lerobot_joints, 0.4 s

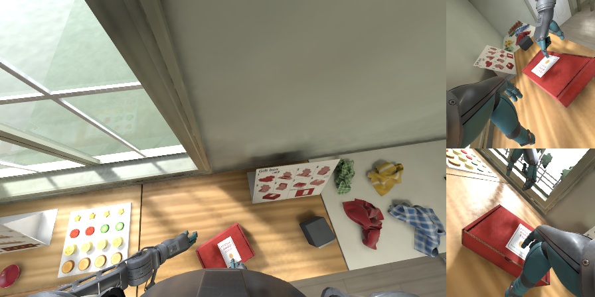R joints -52 35 -58 107 105 43 -102, -67 -71 105, -5 -2 -100, 87 49 -5, 62, tips 13 -9 123, 15 94 125, 6 43 73, -10 40 65. L joints -50 66 -38 132 -17 -21 11, 74 178 172, 13 5 -99, -31 95 1, 78, tips 15 0 125, 23 -93 126, 6 -93 125, -10 -40 66. Torso joints 676. Base. Head 0 69. Camera 216 0 965, 36 0 -93, 0 -100 0
{"right_j1.pos": -51.6, "right_j2.pos": 35.3, "right_j3.pos": -58.4, "right_j4.pos": 107.5, "right_j5.pos": 105.2, "right_j6.pos": 42.6, "right_j7.pos": -101.6, "right_grip.pos": 65, "right_thumb_x.pos": 13.4, "right_thumb_y.pos": -8.6, "right_thumb_z.pos": 123.4, "right_index_x.pos": 15.0, "right_index_y.pos": 93.6, "right_index_z.pos": 125.3, "right_middle_x.pos": 6.2, "right_middle_y.pos": 43.4, "right_middle_z.pos": 73.2, "right_ring_x.pos": -9.9, "right_ring_y.pos": 40.4, "right_ring_z.pos": 65.1, "left_j1.pos": -49.7, "left_j2.pos": 65.8, "left_j3.pos": -37.9, "left_j4.pos": 131.9, "left_j5.pos": -17.3, "left_j6.pos": -21.1, "left_j7.pos": 10.8, "left_grip.pos": 81, "left_thumb_x.pos": 15.3, "left_thumb_y.pos": -0.4, "left_thumb_z.pos": 124.5, "left_index_x.pos": 23.4, "left_index_y.pos": -93.2, "left_index_z.pos": 125.9, "left_middle_x.pos": 6.3, "left_middle_y.pos": -93.5, "left_middle_z.pos": 125.4, "left_ring_x.pos": -9.9, "left_ring_y.pos": -40.5, "left_ring_z.pos": 65.8, "t1.pos": 676.4, "forward.pos": 0.0, "left.pos": 0.0, "turn_left.pos": 0.0, "pan.pos": 0.0, "tilt.pos": 68.7}

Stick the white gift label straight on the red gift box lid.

{"right_j1.pos": -50.2, "right_j2.pos": 49.5, "right_j3.pos": -64.5, "right_j4.pos": 120.4, "right_j5.pos": 109.2, "right_j6.pos": 50.4, "right_j7.pos": -99.9, "right_grip.pos": 59, "right_thumb_x.pos": 15.3, "right_thumb_y.pos": -2.3, "right_thumb_z.pos": 124.2, "right_index_x.pos": 15.0, "right_index_y.pos": 96.8, "right_index_z.pos": 125.8, "right_middle_x.pos": 6.2, "right_middle_y.pos": 43.4, "right_middle_z.pos": 74.1, "right_ring_x.pos": -9.9, "right_ring_y.pos": 40.5, "right_ring_z.pos": 66.0, "left_j1.pos": -49.8, "left_j2.pos": 65.8, "left_j3.pos": -37.9, "left_j4.pos": 131.9, "left_j5.pos": -17.3, "left_j6.pos": -21.2, "left_j7.pos": 10.8, "left_grip.pos": 82, "left_thumb_x.pos": 15.3, "left_thumb_y.pos": -0.2, "left_thumb_z.pos": 124.8, "left_index_x.pos": 23.4, "left_index_y.pos": -93.4, "left_index_z.pos": 125.8, "left_middle_x.pos": 6.3, "left_middle_y.pos": -93.6, "left_middle_z.pos": 125.4, "left_ring_x.pos": -9.9, "left_ring_y.pos": -40.5, "left_ring_z.pos": 65.9, "t1.pos": 676.3, "forward.pos": 0.0, "left.pos": -0.2, "turn_left.pos": 0.0, "pan.pos": 0.0, "tilt.pos": 68.6}
